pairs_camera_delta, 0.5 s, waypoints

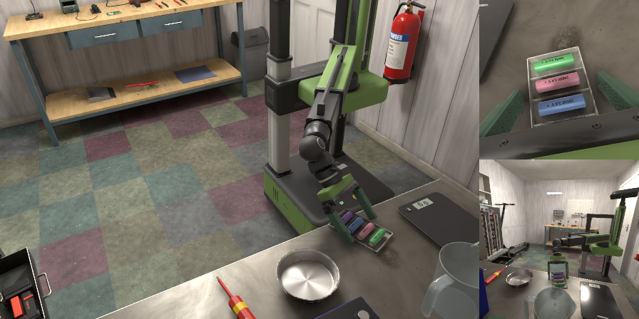R 336 187 1021, 53 85 -1, -71 44 -54, 110. Camera 1502, -6 -82 -58

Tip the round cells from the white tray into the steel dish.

position x=+0 y=+2 z=+1 rotation rx=+0.2 ry=-0.3 rz=+0.4 grip=-6
